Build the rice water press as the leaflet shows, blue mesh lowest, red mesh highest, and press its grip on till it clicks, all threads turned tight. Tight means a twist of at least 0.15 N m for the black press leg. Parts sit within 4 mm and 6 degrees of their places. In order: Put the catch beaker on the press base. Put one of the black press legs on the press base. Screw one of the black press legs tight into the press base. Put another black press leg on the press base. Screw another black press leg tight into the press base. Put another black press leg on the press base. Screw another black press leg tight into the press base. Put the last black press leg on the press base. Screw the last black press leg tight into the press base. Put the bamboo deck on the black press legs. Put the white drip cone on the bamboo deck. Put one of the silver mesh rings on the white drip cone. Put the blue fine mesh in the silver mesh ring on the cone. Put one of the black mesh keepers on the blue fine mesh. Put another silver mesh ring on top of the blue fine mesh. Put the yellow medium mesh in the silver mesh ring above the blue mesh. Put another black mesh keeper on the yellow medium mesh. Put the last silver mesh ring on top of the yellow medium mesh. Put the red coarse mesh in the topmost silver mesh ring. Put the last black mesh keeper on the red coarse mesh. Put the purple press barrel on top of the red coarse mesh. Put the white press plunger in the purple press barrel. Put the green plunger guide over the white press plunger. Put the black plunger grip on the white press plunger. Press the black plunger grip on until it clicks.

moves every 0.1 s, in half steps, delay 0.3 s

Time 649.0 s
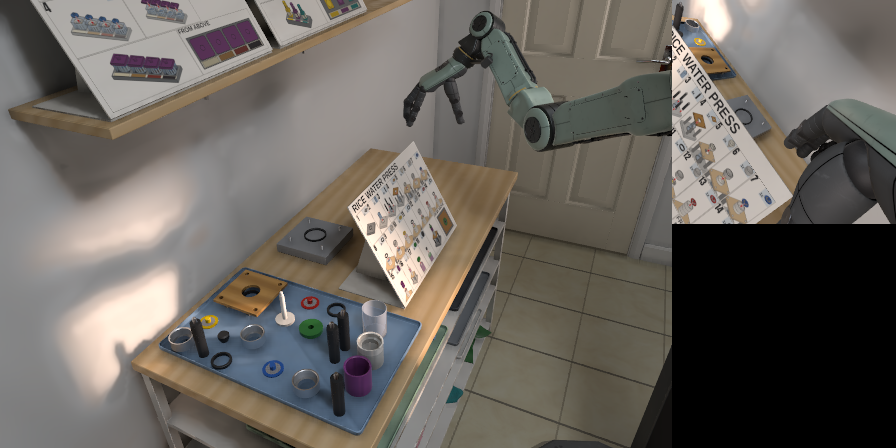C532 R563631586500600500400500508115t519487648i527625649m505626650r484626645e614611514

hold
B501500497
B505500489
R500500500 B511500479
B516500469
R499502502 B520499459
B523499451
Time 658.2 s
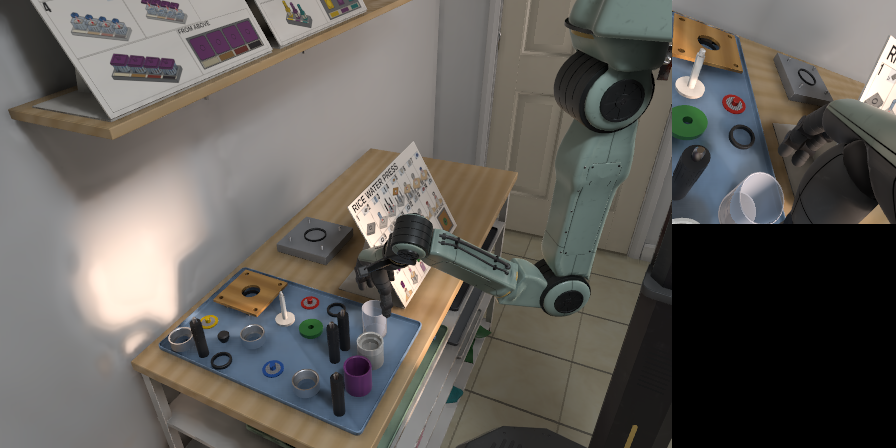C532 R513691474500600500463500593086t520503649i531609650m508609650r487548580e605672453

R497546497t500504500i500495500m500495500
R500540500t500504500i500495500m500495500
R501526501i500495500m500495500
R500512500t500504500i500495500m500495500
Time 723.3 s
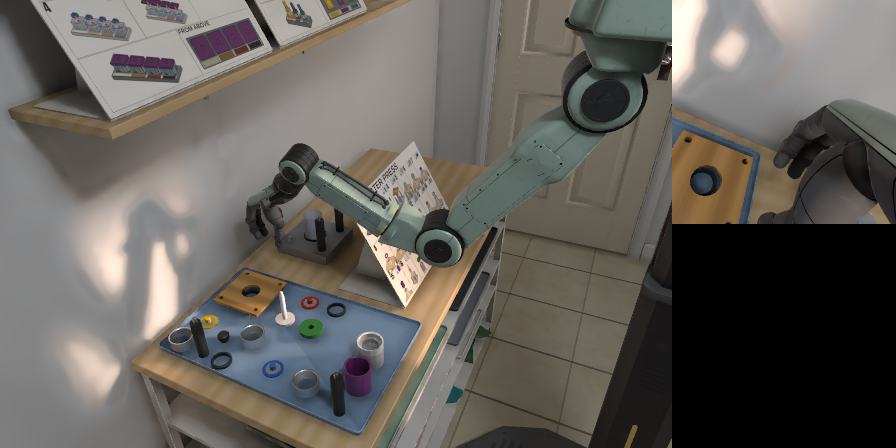C532 R448675514500600501427500568050t520522649i531590650m508590650r487548579e548652472

R441506412500486500500
R439506413500484500500
R441506412499484501500
R442506413499484501500
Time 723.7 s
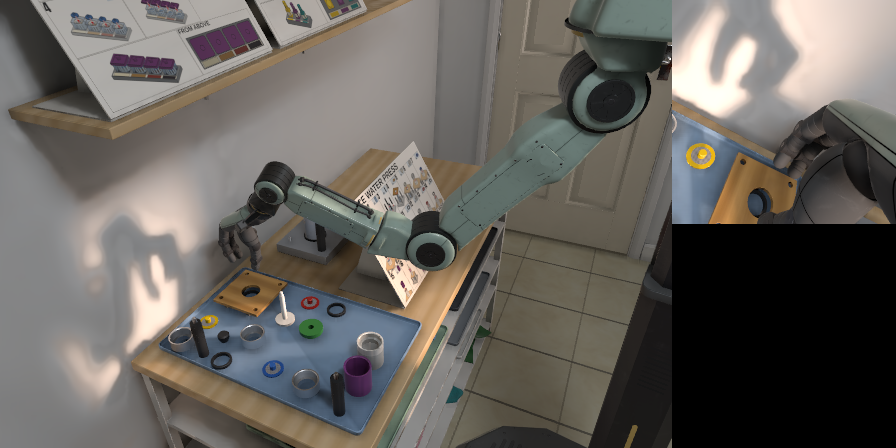C532 R435677495500600500421500561050t520522649i531590650m508590650r487548579e541649465

R444508414499482501500
R447508420499482501500
R457510438499484501500
R470512459499488501500
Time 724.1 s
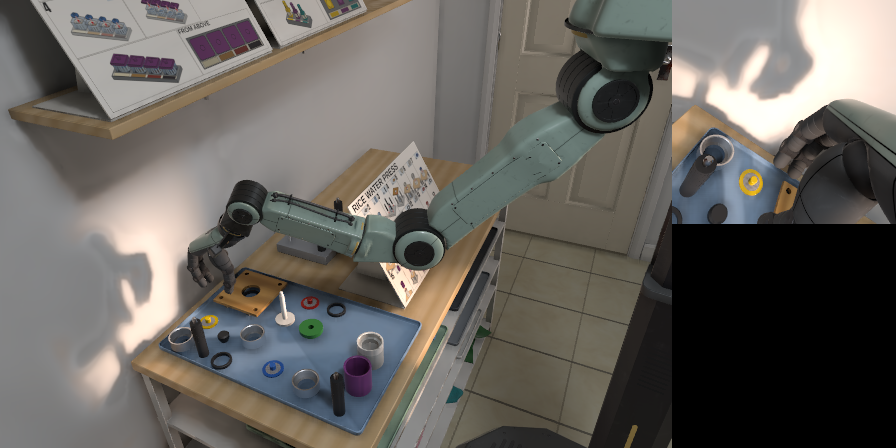C532 R422678475501600500414501551050t520522649i531590650m508590650r487548579e533642458

R486508480
hold
R501500501500500503500
R501500501
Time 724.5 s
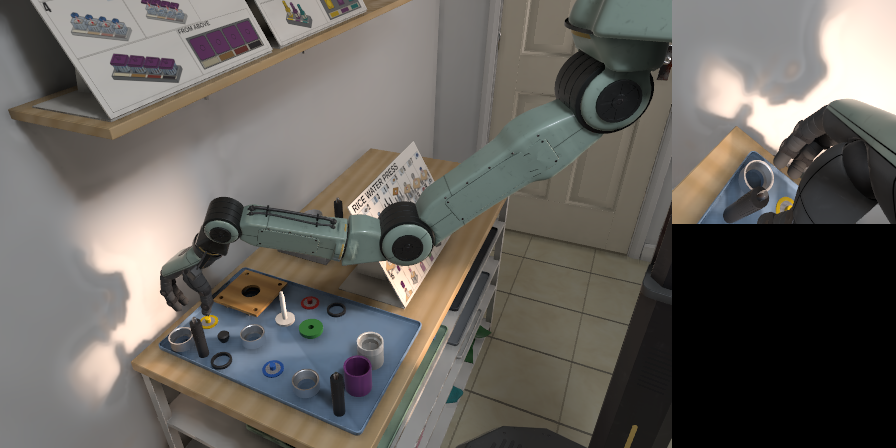C532 R412681461501600500408501540050t520522649i531590650m508590650r487548579e526635453

hold
R500502503t500503500i500498500m500498500
R501512504t500506500i500495500m500494500
R503524506
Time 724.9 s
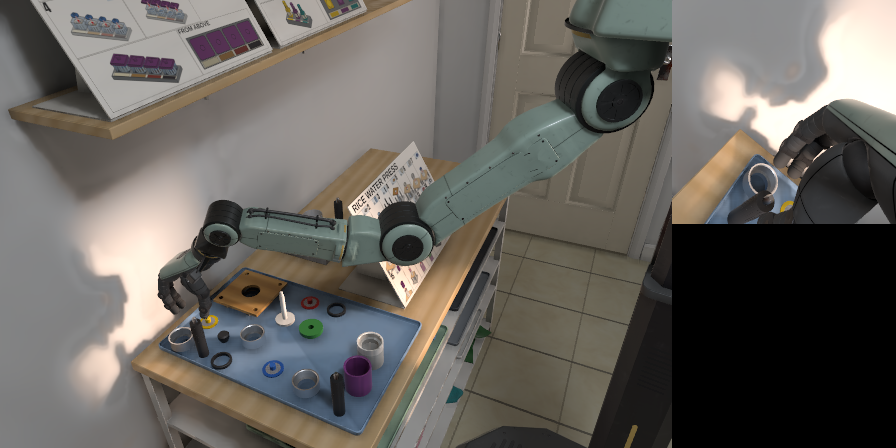C532 R412681460500600500408500540050t520522649i531590650m508590650r487548579e527635453

R501540504t500505500i500495500m500494500
R500548503t500504500i500495500m500494500
R500542500t500504500i500495500m500494500
R500526500t500504500i500495500m500494500
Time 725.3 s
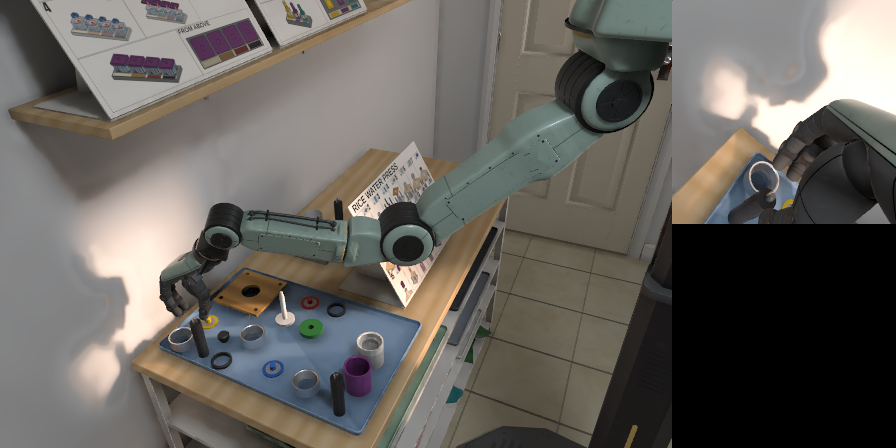C532 R412684461500600500408500540040t520526649i531586650m508586650r487548579e527636453

R501512499t500505500i500495500m500494500
Rt499505500i500495500m500494500
R500498500t499505500i500495500m500494500
Rt500505500i500495500m500494500
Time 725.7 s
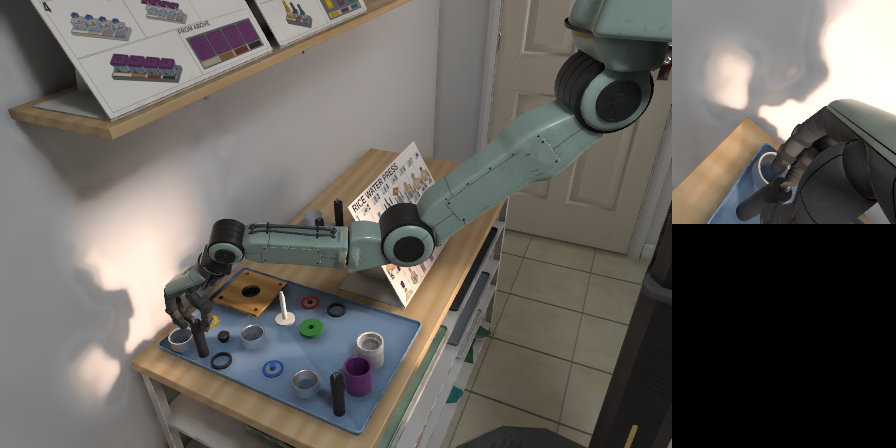C532 R412693461500600500408500540029t520531649i531580650m508579650r487548579e527636453

Rt500501500i500495500m500499499
Rt500500499i500495500
Rt500505499i500499500m500496499
Rt501510498i500499499m500494499r500500499
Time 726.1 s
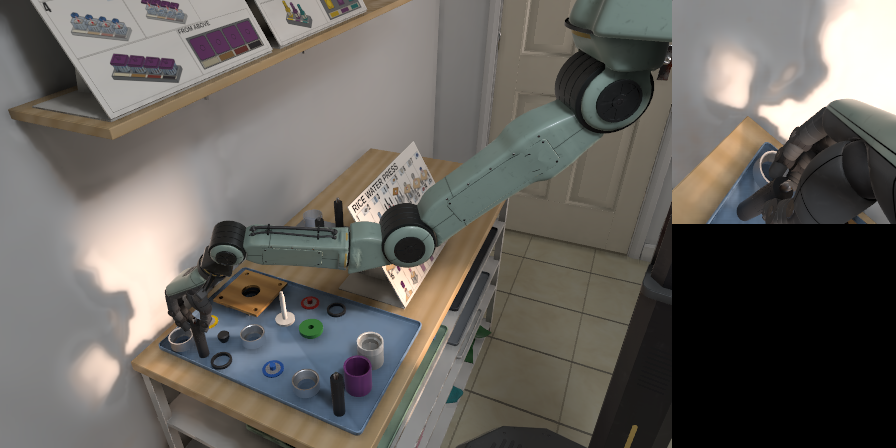C532 R412693461500600500408500540019t519535649i531574650m508573651r487548579e528636453

Rt501512498i499498499r500500496
Rt501510498m500495498
Rt500509498i499496499r500500496
Rm500494497r500500497
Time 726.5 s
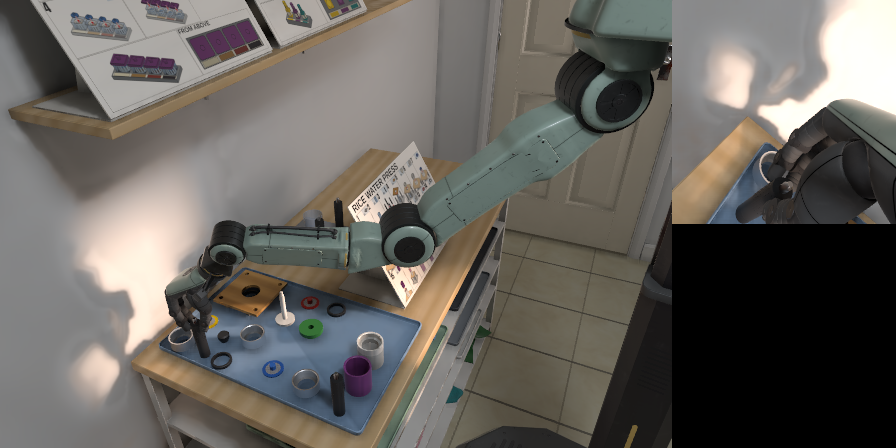C532 R412693461500600500408500540017t520536649i531573650m508572651r487548579e528636453

R500496500r500500497
R500490500r500501497
R500482500t500510497r500501497
R500480500r500501497
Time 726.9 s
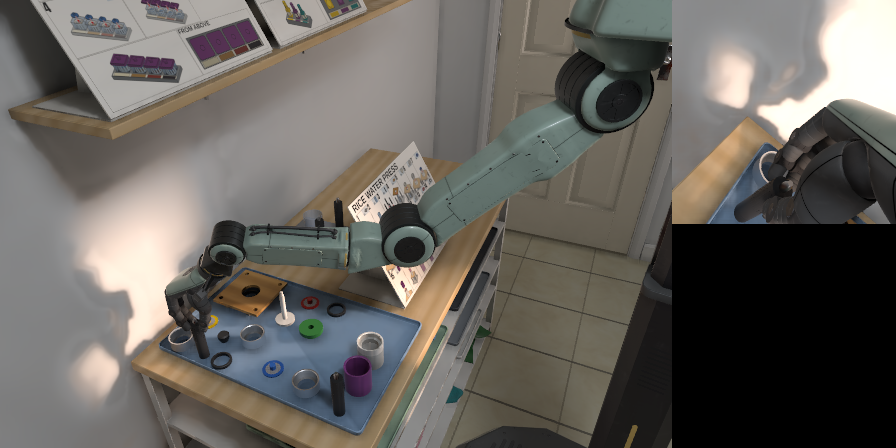C532 R412693461500600500408500540017t520536649i531573650m508572651r487548574e528636453

R500486500r500501497
Rm499493497
Rt500511497i499495498r500501498
Rt500512497r500502499
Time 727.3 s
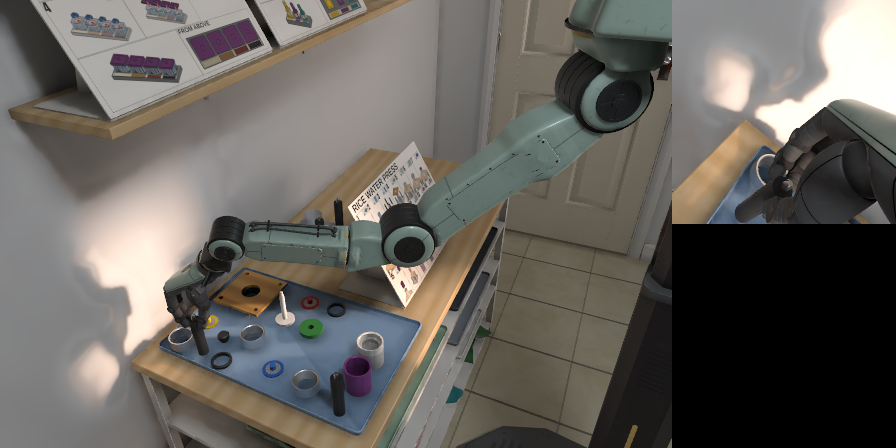C532 R412690461500600500408500540017t520537649i531573650m509572650r487550570e528636453

R501496504
R507478518500502500500
R515460537500504500500
R523458562500508500500
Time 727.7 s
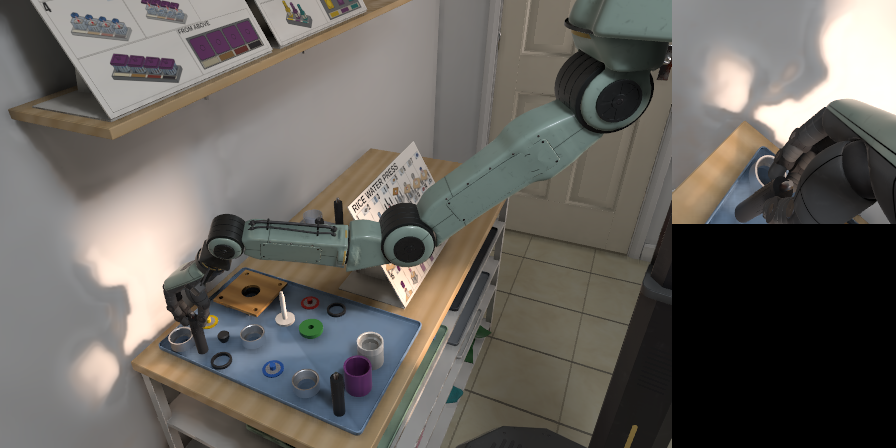C532 R412689461500600500408500540016t520537649i530573650m508571650r487551568e527636453

R532468584499512499500
R537480597499516499500
R537486600500518500500
R541492598501520499500
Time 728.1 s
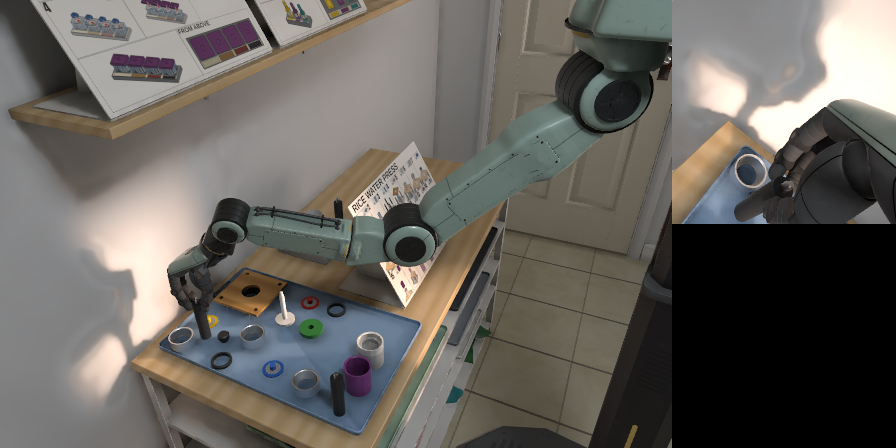C532 R415682469500600500410500543016t520537649i530573650m508571650r487552568e529638456

R541494598501522499500
R541496598501524499500
R542500597501524499500
R542500597500524500500
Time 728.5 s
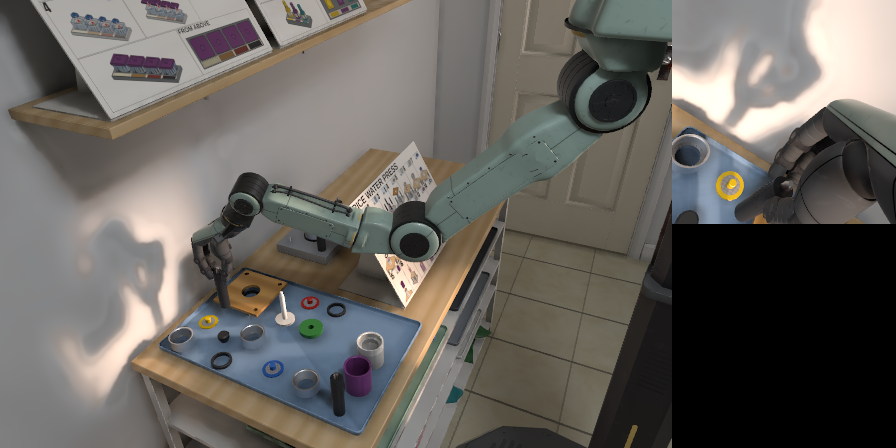C532 R423679491500600500416500555016t520537649i530573650m508571650r487552568e534642465

R542498597500526500500
R542498597501526499500
R542498597501522499500
R542498597500520500500
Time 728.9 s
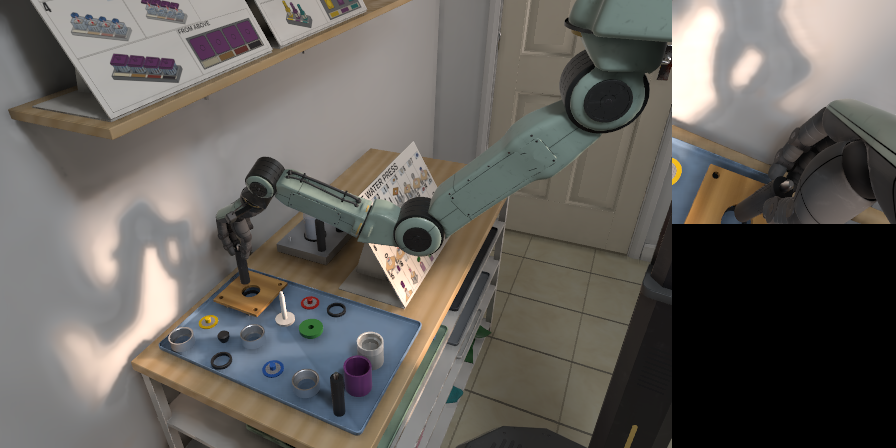C532 R432679512500600499428500569016t520537649i530573650m508571650r487552568e537644473

R542498597500520500500
R542498597501518499500
R541498598501516499500
R539502597503514500500
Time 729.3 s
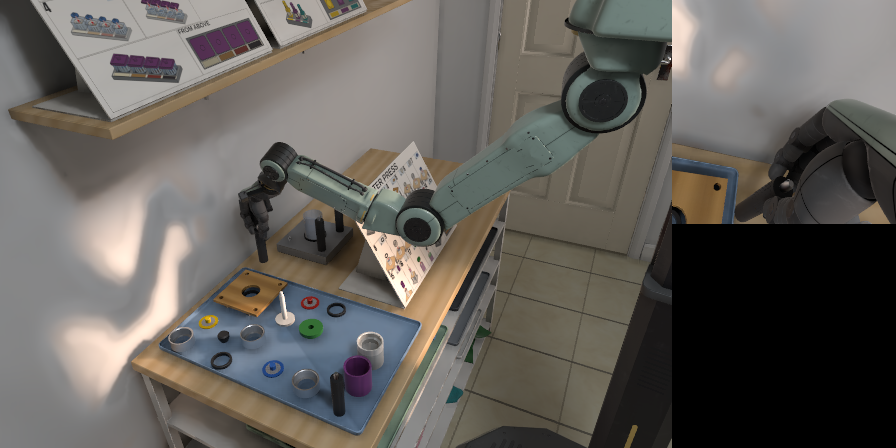C532 R442679534500600499441501581016t520537649i530573650m508571650r487552568e540643481

R537504589501510501500
R529508570500506500500
R520512548500504500500
R510508524m500492497
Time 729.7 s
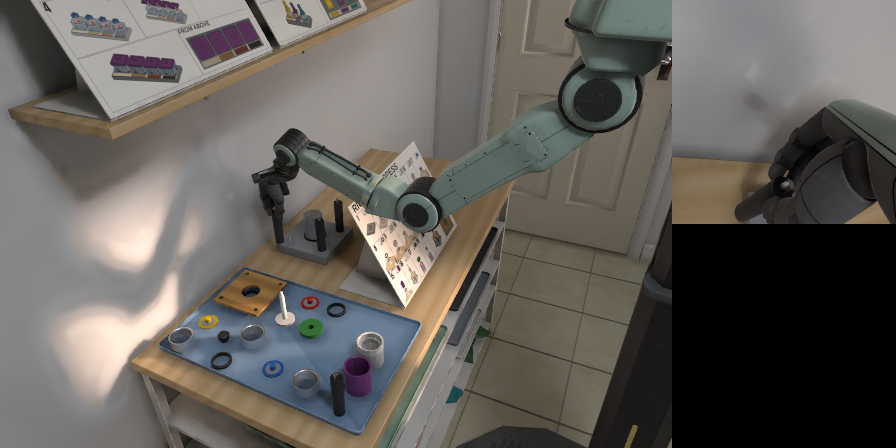C532 R451679556500600500452500588016t520537649i530573650m508571650r487552568e542641490

hold
hold
hold
R498502490504500499500
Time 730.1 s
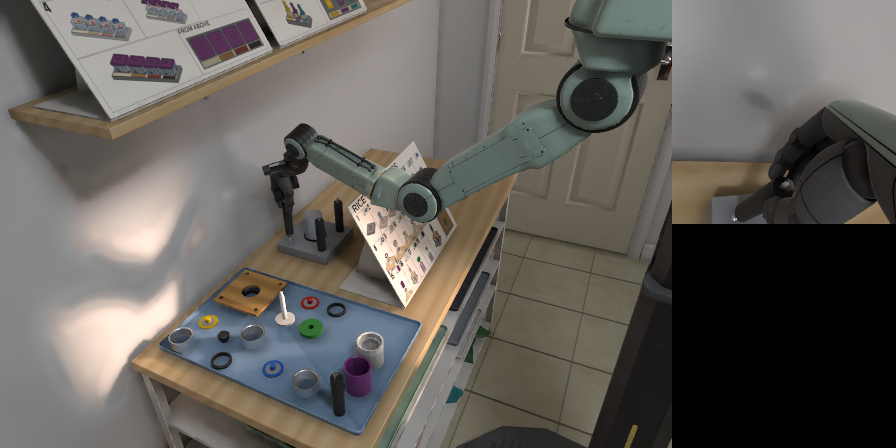C532 R455681568500600499455501589016t520537649i530573650m508571650r487552568e543639496

R498506482507500498500
R498510484
R500514494
R500512500
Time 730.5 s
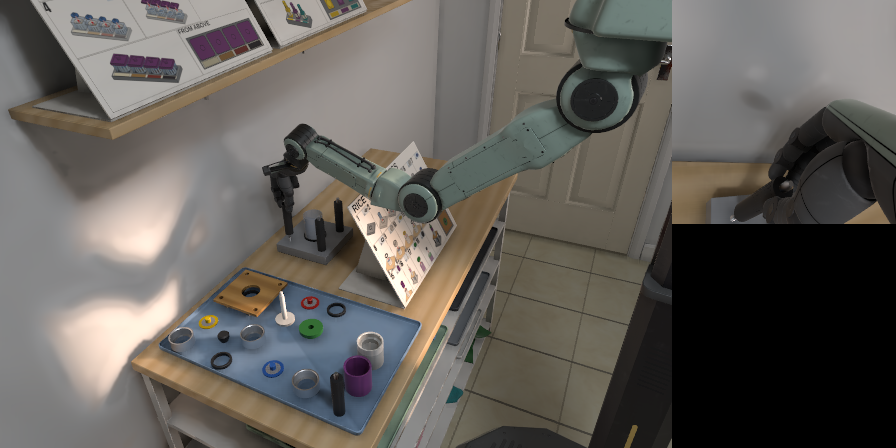C532 R455681567500600501455500589016t520537649i530573650m508571650r487552568e543639495

R500514503
R500512500
R499508499
R499504499
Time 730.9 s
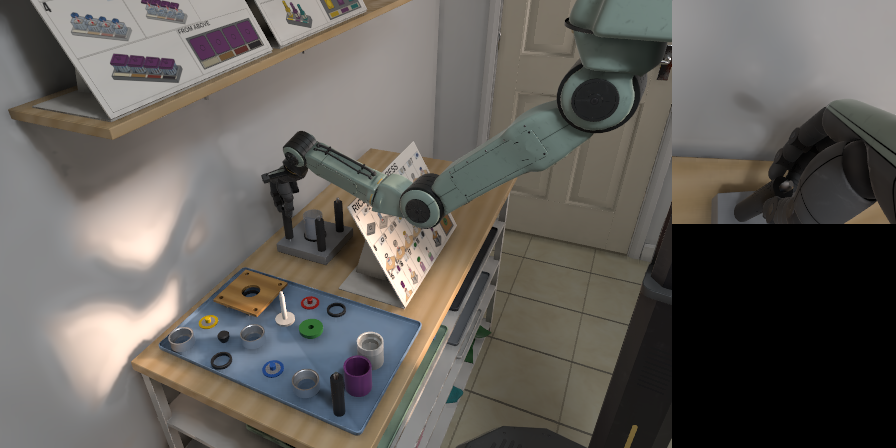C532 R455683565501600503455498589016t520537649i530573650m508571650r487552568e544641493

hold
hold
R500502500t500506499i500498500m500496498
Rt500501500i500501500m500499500
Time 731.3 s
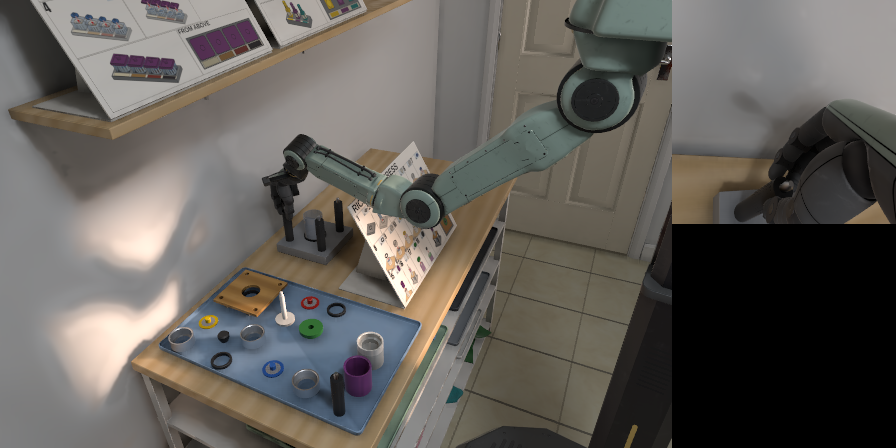C532 R455685565501600502455498589016t520537649i530573650m508571650r487552568e544641493

R500504500t500499500m500501500
hold
Rt500499500i500501500m500501500
Rt500499500i500502500m500502500
Rt500495500i500505500m500506500r500500501
Rt500492499i500508500m500512499r500498505
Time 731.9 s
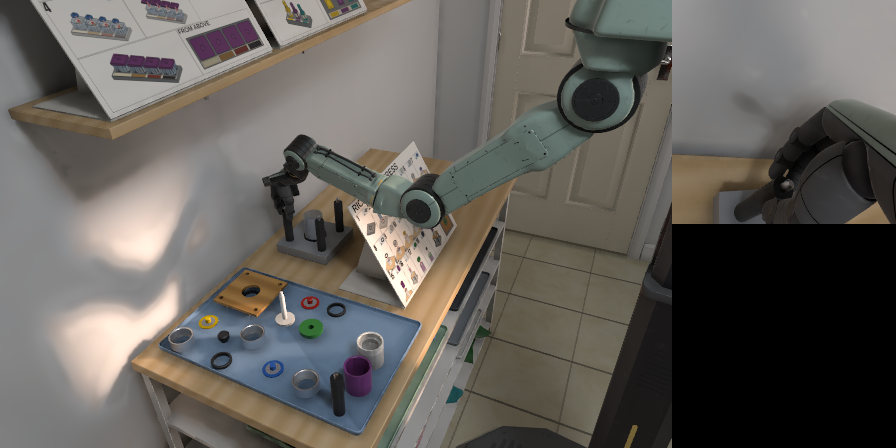C532 R455686566500600502455498589019t520535649i531574650m508572650r487552568e544641493

Rt500494499i500507500r500499506
Rt500498500i500505500m500506500r500499506
R499498501m500501500r500499506
R492496506497500500500r500498505
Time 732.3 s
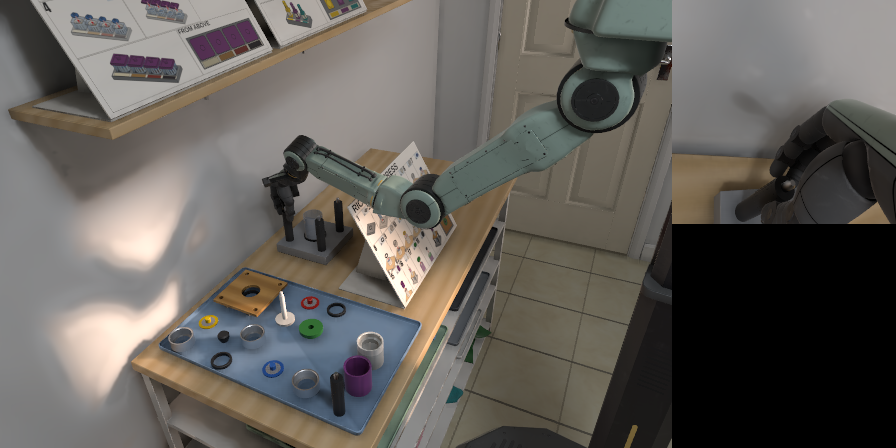C532 R455686565501600502455498589029t519530649i531579650m508579650r487552569e544641493

R483492512496500501500m500499500r500498504
R478494514496500501500
R476498516
R476498524t501503499r500500501
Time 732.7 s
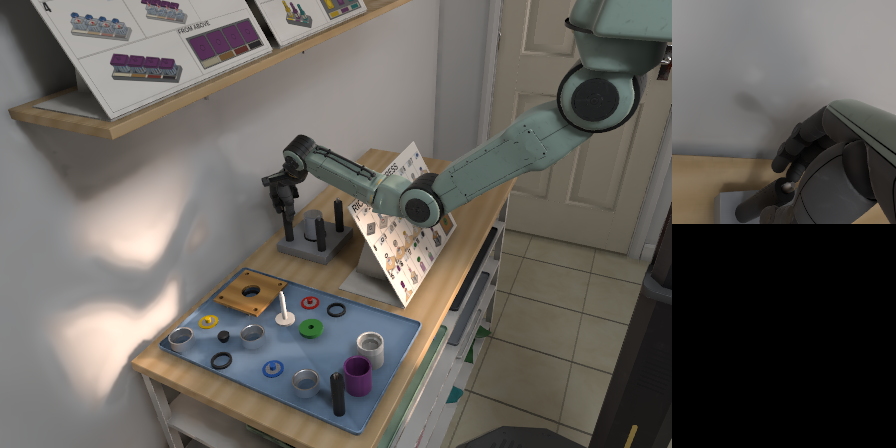C532 R454686566501600502455499589037t519528649i531584650m508584650r487549577e543640494

R482498533t501507499
R499498538t499510498
R519500538t496511498
R536500526
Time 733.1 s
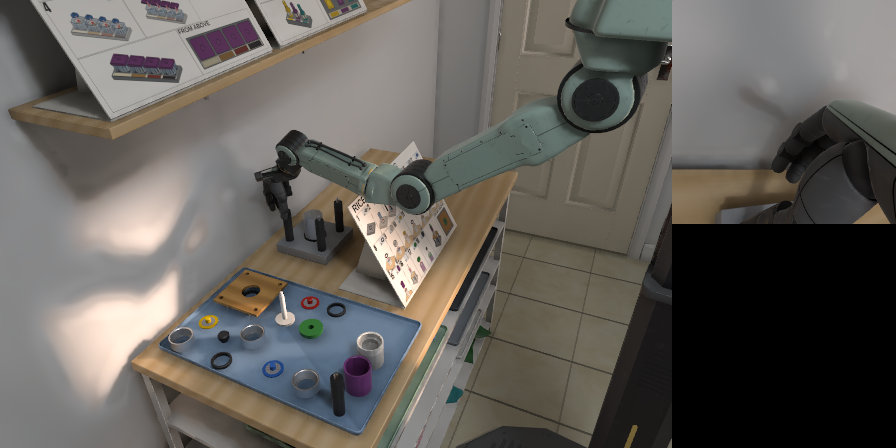C532 R449685569500600499455501589043t520521650i531584650m508584650r487548579e538633497

R544502507t490502500
R538506484t491497501
R522506469t495494501
R499504463501500499500t498494501
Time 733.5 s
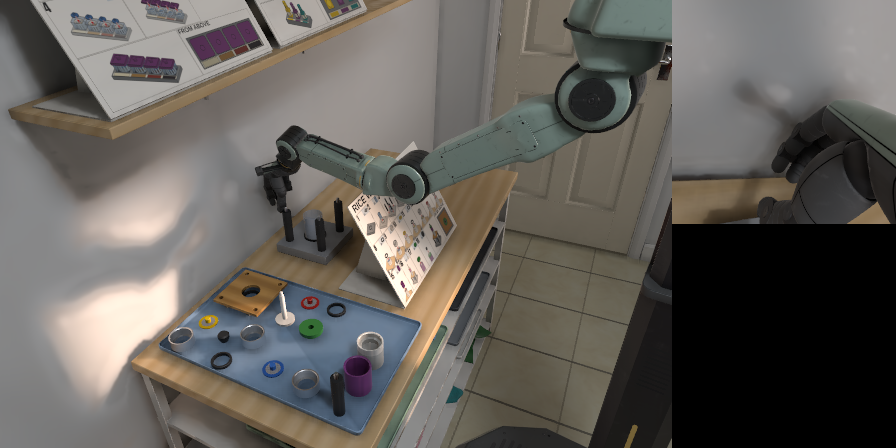C532 R450684576500600500455500589029t524536647i531584650m508584650r487548580e539631501

R483502466t501494501
R469500478t504494501
R462500493t508497501
R466500515t511502501
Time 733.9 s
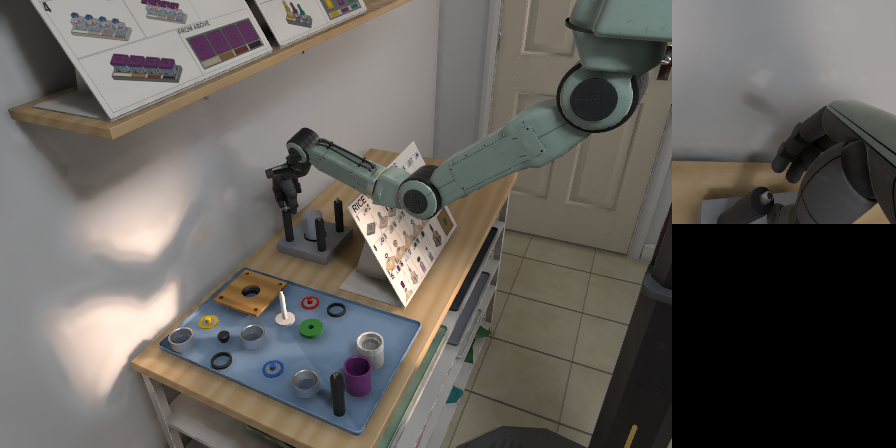C532 R456685571500600500455500589032t513533647i531584650m508584650r487548580e543638497

R475498531t510507500
R496498541t506511499
R517498539t501512499
R534498525t497511499
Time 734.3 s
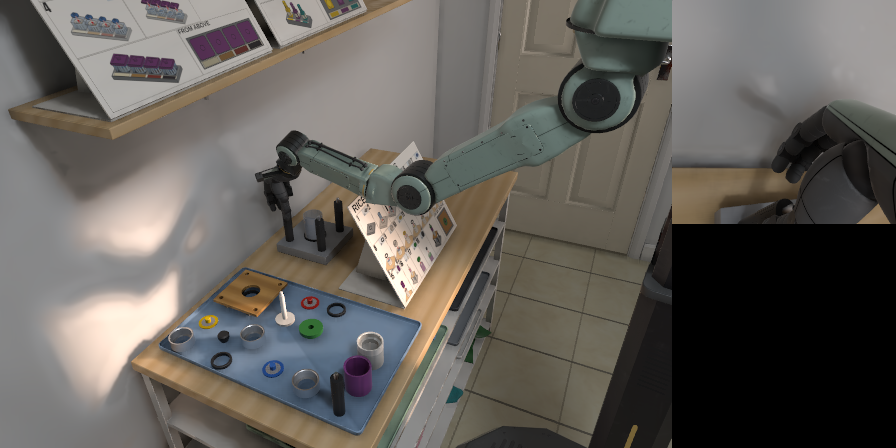C532 R449685569501600500455501589046t517519649i531584650m508584650r487548580e538633497

R544500507t492505499
R539504485t490498500
R526508470t490493501
R502508463t493488502
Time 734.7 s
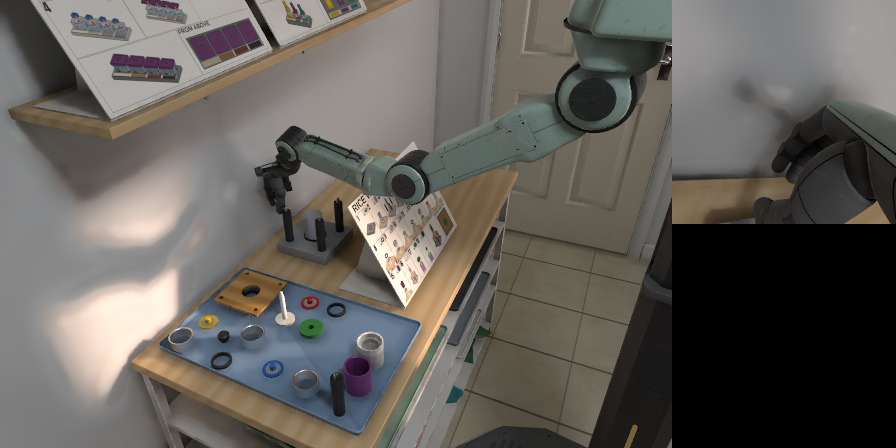C532 R450684575500600500455500590030t529535648i531584650m508584650r487548580e538631501

R482506463t497486502
R467504474t502487502
R457502489t507491502
R463500512t511498501
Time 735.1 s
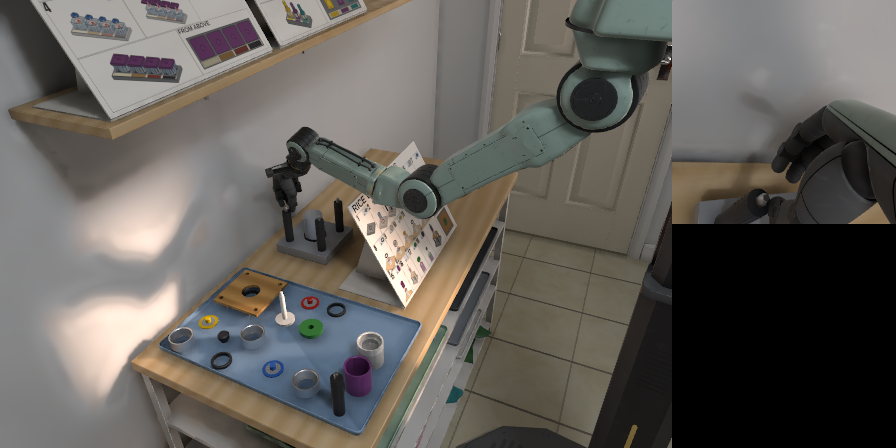C532 R456684572500600500455500590027t514538647i531584650m508584650r487548580e543638497

R478498531t510505501
R499498541t506508500
R519498538t501511499
R534500525t496512499
